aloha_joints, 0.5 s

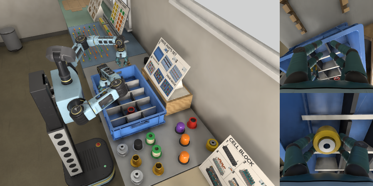R joints 103 -8 -99 94 102 -78 101, 308 131 95, 0 0 -100, 100 -1 0, 57, tips 19 -36 130, 19 37 131, -19 36 131, -19 -34 131. L joints 111 56 -102 90 -78 95 8, 507 304 189, 0 0 -100, 90 -43 0, 19, tips 19 17 131, 19 -18 131, -19 -17 131, -19 18 131. Torso joints 630. Base. Camera 97 -1089 1241, 27 67 -69, 92 -39 -1
[1.945, 0.973, -1.788, 1.574, -1.364, 1.663, 0.146, 0.17, 0.019, 0.017, 0.131, 0.019, -0.018, 0.131, -0.019, -0.017, 0.131, -0.019, 0.018, 0.131, 1.797, -0.144, -1.734, 1.649, 1.782, -1.364, 1.760, 0.51, 0.019, -0.036, 0.130, 0.019, 0.037, 0.131, -0.019, 0.036, 0.131, -0.019, -0.034, 0.131, 0.630, 0.000, 0.000, 0.000]

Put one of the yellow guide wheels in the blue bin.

[1.945, 0.974, -1.789, 1.576, -1.364, 1.662, 0.146, 0.17, 0.019, 0.017, 0.131, 0.019, -0.018, 0.131, -0.019, -0.017, 0.131, -0.019, 0.018, 0.131, 1.733, -0.170, -1.835, 1.641, 1.714, -1.272, 1.775, 0.38, 0.018, -0.014, 0.126, 0.020, 0.004, 0.122, -0.018, 0.004, 0.122, -0.018, -0.004, 0.122, 0.631, 0.000, 0.000, 0.000]
